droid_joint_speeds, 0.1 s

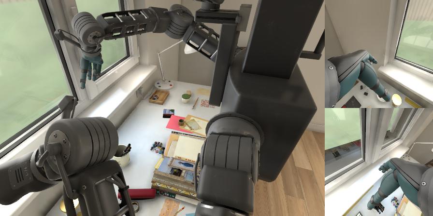R joints 121 2 -102 70 -86 97 -47, 582 52 1176, 15 30 -94, 44 -87 -20, 96, tips 15 -12 123, 23 106 124, 6 106 125, -10 40 66. L joints -13 65 52 142 59 -98 88, 409 422 1171, 50 -29 -82, -58 -81 -6, 72, tips 15 12 123, 15 -106 124, 6 -44 74, -10 -40 66. Torso joints 399. Base. Camera 69 526 1503, 32 -75 -58, -92 -39 -1

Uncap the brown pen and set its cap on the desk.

[0.00, 0.00, 0.00, 0.01, 0.00, 0.00, 0.00, 0.00, 0.000, 0.000, 0.000, 0.000, 0.000, 0.000, 0.000, 0.000, 0.000, 0.000, 0.000, 0.000, -0.05, -0.08, -0.14, 0.02, -0.13, 0.20, 0.04, 0.30, 0.001, -0.062, 0.004, -0.002, 0.061, 0.001, 0.000, 0.000, 0.000, 0.000, 0.000, 0.000, -0.001, 0.000, 0.000, 0.00]
